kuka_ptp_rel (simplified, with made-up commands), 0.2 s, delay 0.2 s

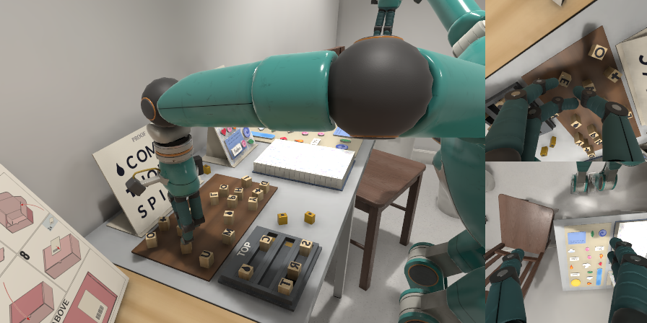R joints 154 90 -77 127 134 -104 -14, 327 -216 1043, 0 0 -100, 0 100 0, 126, tips 0 -75 146, 12 74 147, -12 74 147. L joints 138 95 -117 86 -71 77 -19, 528 468 832, 0 -1 -100, 85 -53 0, 6, tips 0 19 145, 12 -19 147, -12 11 130. Torso joints 329. Base. Camera 195 842 1223, 43 -77 -47, -88 -47 -4

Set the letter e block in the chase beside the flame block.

L: PTP_REL {A1 -0.93, A2 -0.24, A3 -0.12, A4 0.05, A5 -0.02, A6 -1.09, A7 0.01}
L: GRIP(6.5)
